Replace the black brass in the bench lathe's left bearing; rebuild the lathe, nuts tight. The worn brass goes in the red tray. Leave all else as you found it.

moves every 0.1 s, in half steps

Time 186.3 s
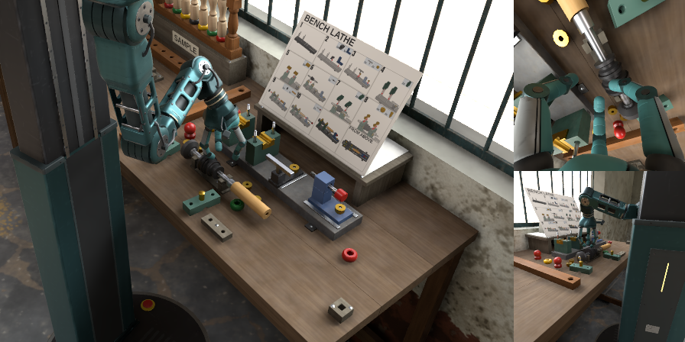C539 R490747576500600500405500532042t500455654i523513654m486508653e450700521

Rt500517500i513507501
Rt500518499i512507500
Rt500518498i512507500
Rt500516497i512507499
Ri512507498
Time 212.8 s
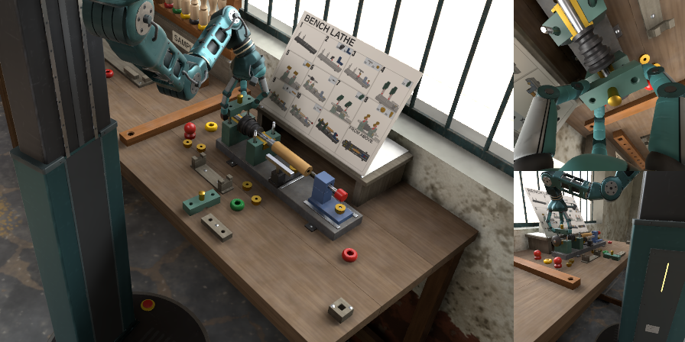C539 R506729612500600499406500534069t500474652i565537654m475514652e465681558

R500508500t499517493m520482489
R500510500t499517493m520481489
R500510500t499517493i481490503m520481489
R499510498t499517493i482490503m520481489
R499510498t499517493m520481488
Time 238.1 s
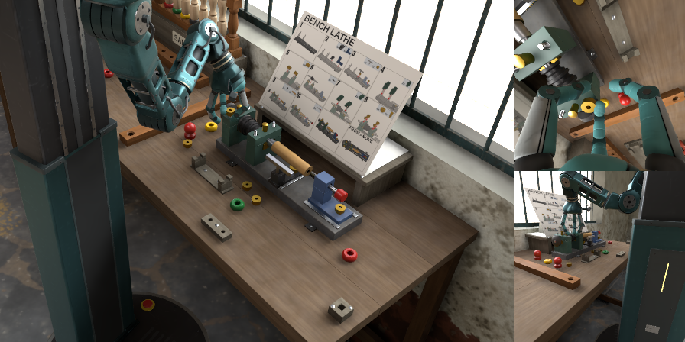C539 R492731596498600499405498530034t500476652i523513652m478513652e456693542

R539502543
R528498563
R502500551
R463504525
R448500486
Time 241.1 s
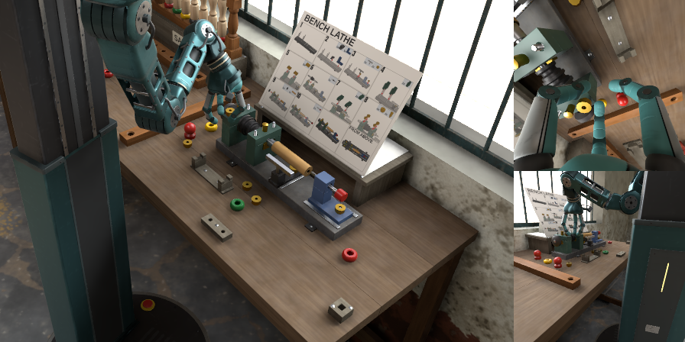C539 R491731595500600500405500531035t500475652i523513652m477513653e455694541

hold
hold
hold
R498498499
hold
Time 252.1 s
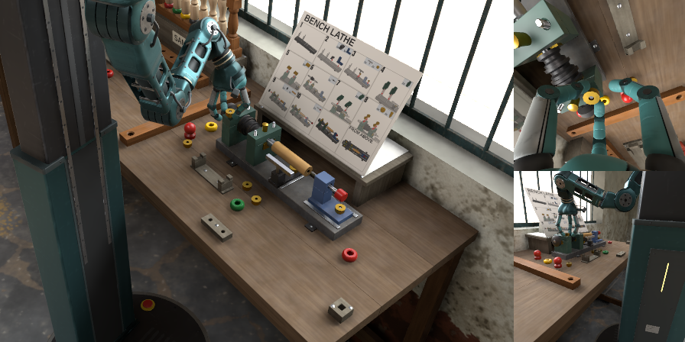C539 R493732602499600499403500525036t500474652i523513652m476514652e456691545

R512496511502468499500
R505496505502470499500
R505500503500482500500
R505502503500494500500
hold
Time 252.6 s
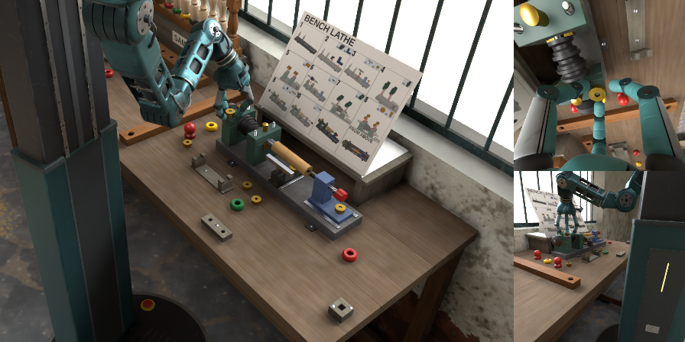C539 R495732603499600500400499508036t500474652i523513652m476514652e457692545

hold
Rt500502500i498499500m502499500
Rt500504500i496498500m504498500
Rm504498500
Rt500504500i496498500m504498500
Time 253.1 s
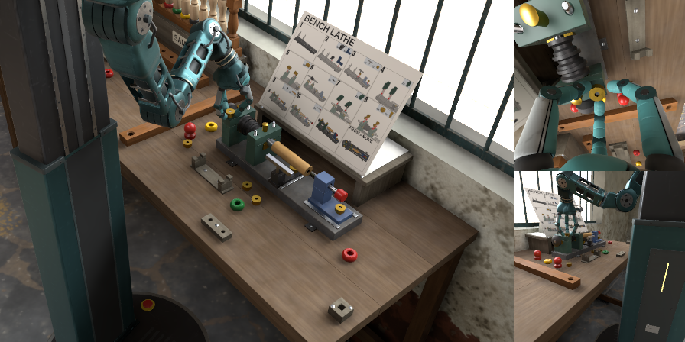C539 R495732603500600500400500508030t500477652i519511652m480512652e457692544

Rt500499500i496498500m504498500
Ri496498500m504498500
Ri496498500m504497500
Ri496498500m501500500
Ri496498500
Rt500506498i493496496m509495496
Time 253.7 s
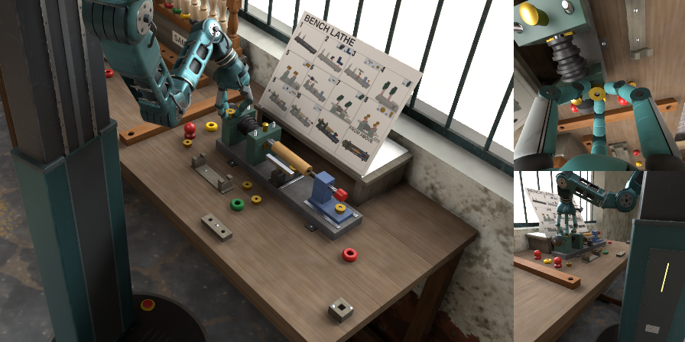C539 R494732603500600500400500508025t500476652i515509653m482510653e457692544

Rt500518492i479488486m523486486
Rt500519491i477487484m526485484
Rt500520490i475485482m528484481
R502498499500506500500t500524487i471483478m531482477
R502498501500512500500t500527484i468482473m535480472
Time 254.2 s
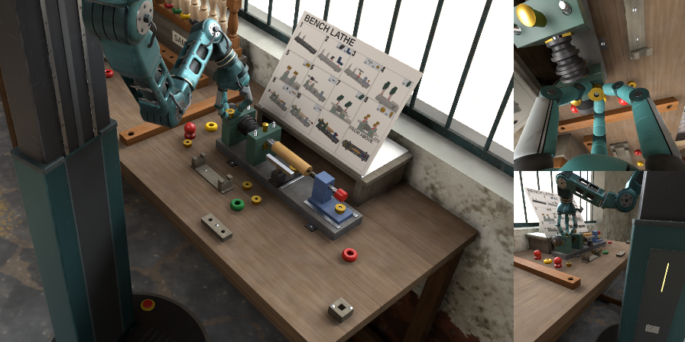C539 R494732603499600500401499510019t500478651i512507651m484509652e457692544

R502498501500520500500t500531481i465480469m538478467
R502498501500526500500t500534478i462478463m541476461
R502498499500532500500t500535477i461477461m542476459
R502498499499534498500
R502498499499532498500
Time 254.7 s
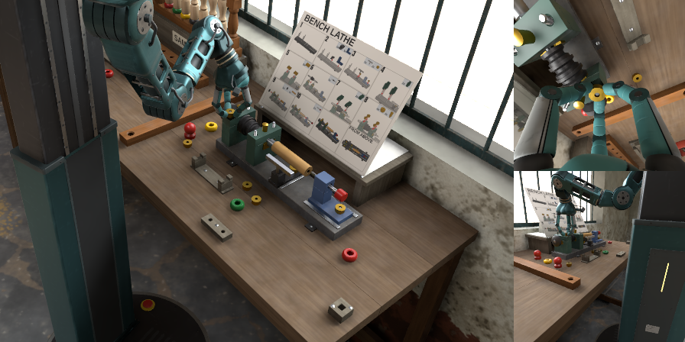C539 R494732603500600500405500532019t500479651i513507651m485509652e458690548

R502498499500530500500
R502498499500524500500
R501498498500516500500
R501498498500510500500
hold
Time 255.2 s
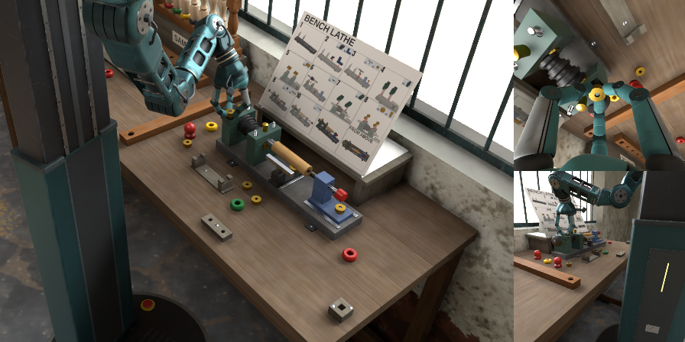C539 R494732603500600500412500548019t500479651i513507651m485509652e459688550

hold
R501496498t500527485i468481473m535480472
Rt500510496i487493493m514492493
R501494498t500499500i500500501m500500501
R501492498t500499500i501500500m499500500
R501488498505502496500t500498499i501501499m499500499
R499480498512500492500t500498500i501501499m500500499
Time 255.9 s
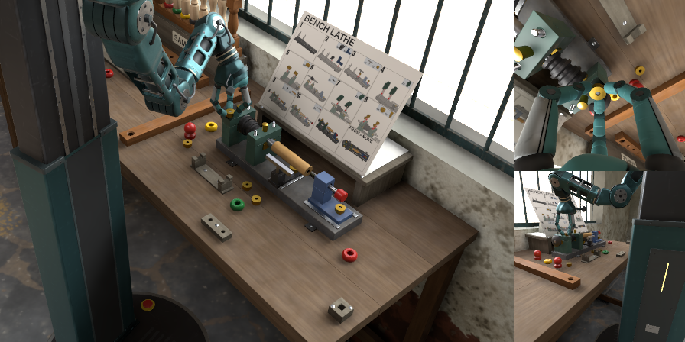C539 R495730603501600502413500549025t500477651i516509653m482510653e458688550

R497468497522500490500t500497500i501501499m498501499
R491460490526496489500t500499501i503502500m496502500
R473484472509486495500t500499501i506504501m496503500
R454514455488476503500
R444530449479470506500t500499501m498501500
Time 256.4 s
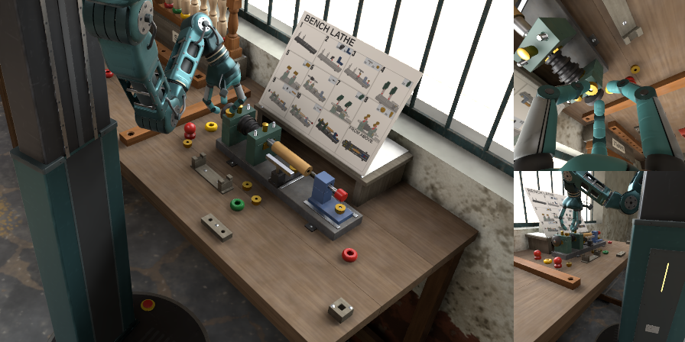C539 R489726598505599512408500540032t500475652i520512652m478512652e453694540

R445536453479468506500i502501500
R451540466485466506500
R457540481491464505500i501501500
R462542490494464502500
R463544496498464501500
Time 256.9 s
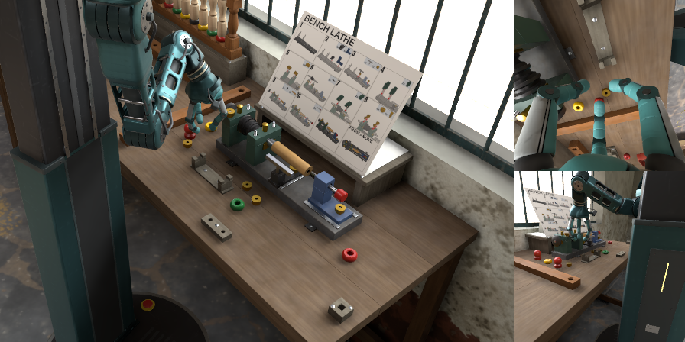C539 R476736590500600500400500509035t500474653i522513652m478513652e448698530

R465544500500462500500
R466542503500462500500
R469542515502462501500
R471542531502462501500
R476542548500464500500
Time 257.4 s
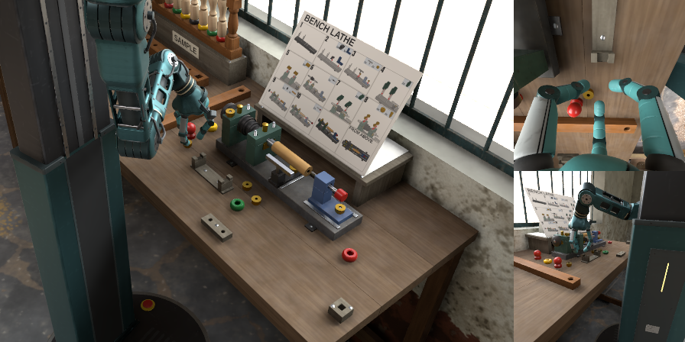C539 R468747592500600500403500477035t500474653i523513652m478513652e445700523

R481538559500466500500
R489528551502476499500
R493516533502484501500
R497508518
R498504509500496500500
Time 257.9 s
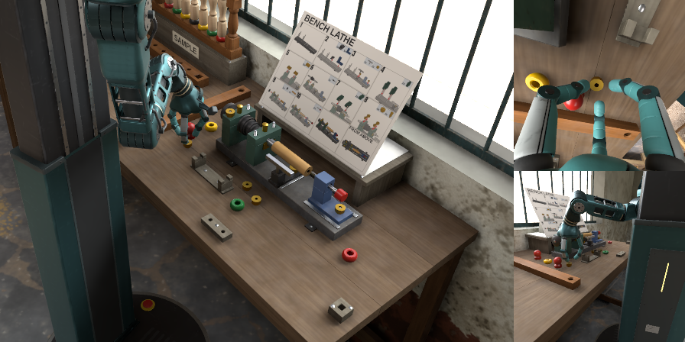C539 R464755604500600499411499454035t500474653i523513652m478513652e445698530

hold
hold
hold
hold
hold
R502500499
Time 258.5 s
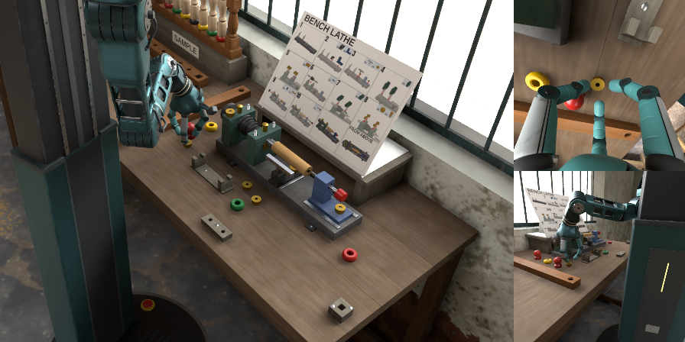C539 R464755604500600499411500454035t500474653i523513652m478513652e445698531

hold
hold
hold
R501516502502500499500
R502530501
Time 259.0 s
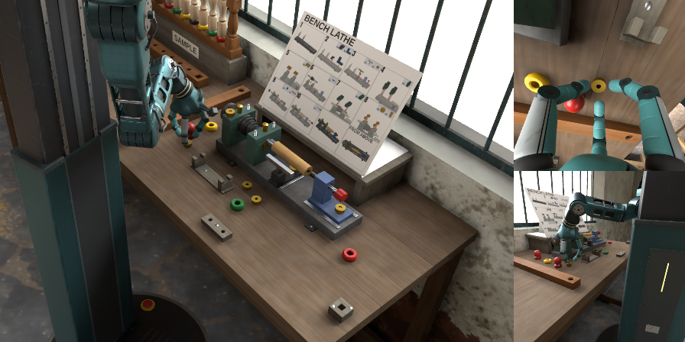C539 R465758605500600500411500454035t500474653i523513652m478513652e445698531

R502534499
R502528501
R501516502
hold
R500500500
hold
Rt500503500i498499500m502499500
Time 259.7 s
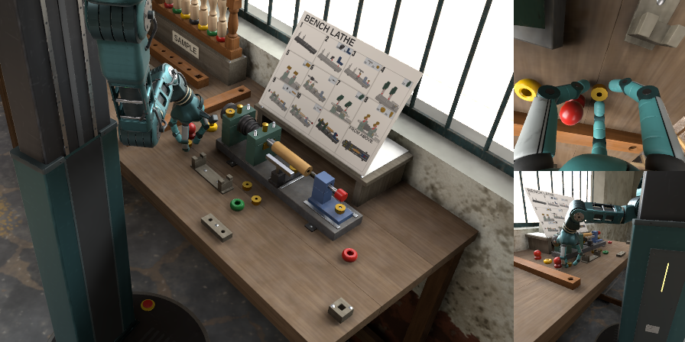C539 R465762605500600500411500454035t500474653i523513652m478513652e445698531

Rt500505500i496498500m504498500
Rt500505500
Rt500505500i496497500m504498500
Rt500505500i496497500m504498500
Rt500505500i496497500m504498500
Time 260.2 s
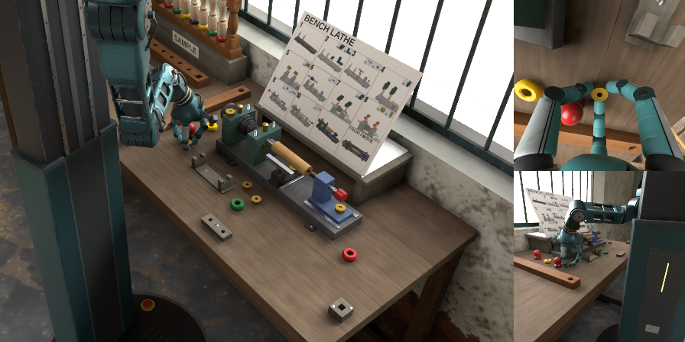C539 R465762605500600500411500454024t500481653i518510653m482511653e445698531

Rt500501500i499500500m501500500
Rt500510495i487493493m513493493
Rt500520489i476486484m525486484
Rt500527484i468482476m532481476
R500496500t500525485m531482477
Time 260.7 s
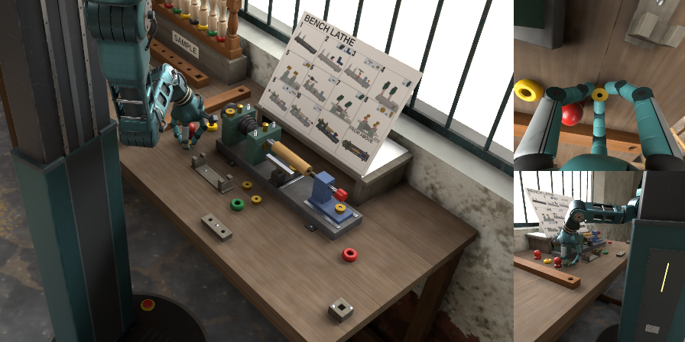C539 R465763605500600500411500454020t500483652i516509652m484510652e445698531

R500478500i470483478
R502458499
R519436503500498500500
R540418508500494500500
R554410514500492500500
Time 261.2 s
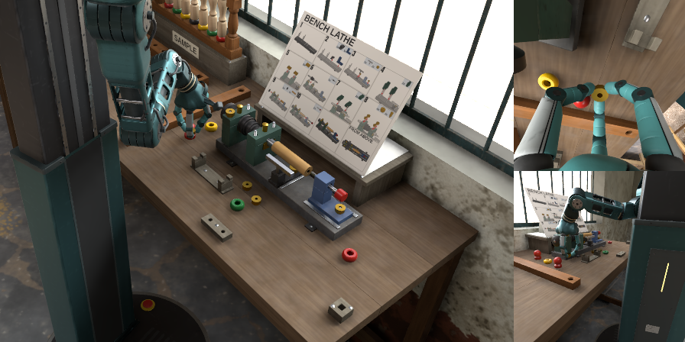C539 R468752605500600500412500453020t500483652i516509652m484509652e446698531

R563412516500490500500
R569416516500488500500
R573420517500488500500
R578422518500488500500
R580430519500488500500
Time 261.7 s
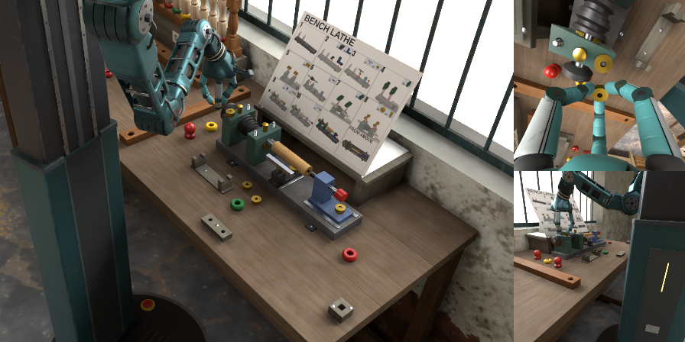C539 R488727610500600501418500443020t500483652i516509652m484509652e455694541

R585460520500486500500
R585494520500486500500
R564512513499490498500
R538516508499494498500
R518512505500496500500
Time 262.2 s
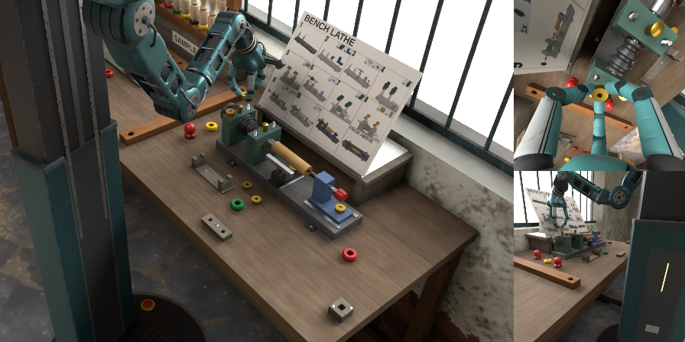C539 R506723614500600500424500435020t500483652i516509652m484509652e465688547

R509506502
hold
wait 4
R500500500
hold
R500500500
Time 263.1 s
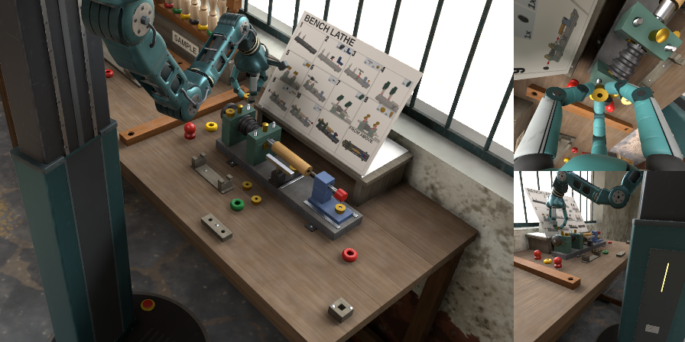C539 R508725614500600500425500434020t500483652i516509652m484509652e465688547

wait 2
R500502500
R500506500
R500510500
R502512499
R502512501501498498500
